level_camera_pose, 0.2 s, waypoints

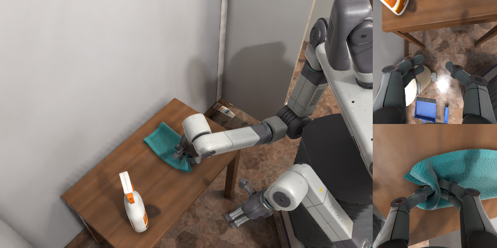R -33 1098 707, -15 98 15, -70 -22 68, 11, tips 0 -13 143, 12 15 145, -12 14 145. L 118 997 438, -48 87 14, 66 25 71, 42, tips 0 30 145, 12 -29 147, -12 -29 147. Camera 1567, -3 78 62, 100 3 0
R492774427485598515430478568011t500500500i500500500m500500500 L529749359452587514566525571042t500500500i500500500m500500500

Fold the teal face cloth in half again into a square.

R491774427485598515430478568006t500502500i500497500m500497500
